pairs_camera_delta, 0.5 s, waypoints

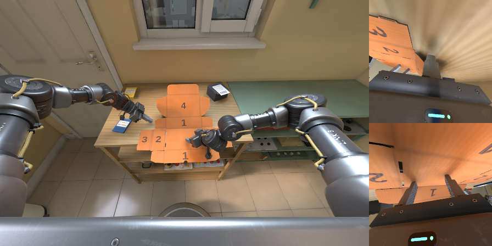R 48 78 697, -37 3 93, -84 41 -35, 69. L -210 -15 756, 62 49 61, -4 -76 65, 0. Base. Head 0 50. Camera 601, 0 -64 -77

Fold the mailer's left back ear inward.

R: position x=+1 y=+8 z=+9 rotation rx=-1.1 ry=+0.4 rz=-0.8 grip=+1 | L: position x=+56 y=+13 z=-47 rotation rx=-0.3 ry=-7.7 rz=+6.5 | base forward=+0 left=+0 turn_left=+0.0 | head pan=+0.1 tilt=+0.0
